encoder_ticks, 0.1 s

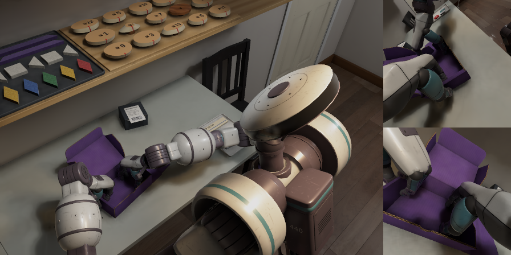R joints 65 26 -71 112 16 -82 73, 627 74 823, 1 10 -99, 100 6 2, 55, tips 21 20 153, 30 96 155, 6 95 154. L joints 47 41 -28 104 71 -87 -51, 614 229 835, 0 15 -99, -9 99 15, 1, tips 23 -42 153, 24 -71 154, 9 -57 79. Torso joints 492. Base. Camera -151 662 2087, 45 -56 -69, -73 -67 7
2789,2347,1241,3322,2231,1111,2875,55,21,20,153,30,96,155,6,95,154,2580,2518,1731,3233,2857,1060,1463,1,23,-42,153,24,-71,154,9,-57,79,492,0,0,2048

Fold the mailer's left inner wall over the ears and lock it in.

2784,2349,1240,3313,2234,1123,2875,56,21,20,153,30,96,155,5,97,156,2547,2522,1790,3218,2948,1095,1412,1,23,-41,153,25,-71,154,9,-56,79,491,0,0,2048
